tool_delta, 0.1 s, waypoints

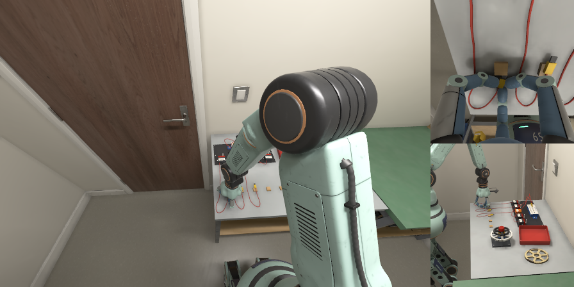R 67 689 277, 0 100 0, 90 0 -43, 11, tips 0 -15 132, 11 8 131, -10 6 132. Base. Camera 688, 0 74 68, 100 0 0

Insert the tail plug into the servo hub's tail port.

R500500500500500500489t500502499i499498499m504498498 B500500500
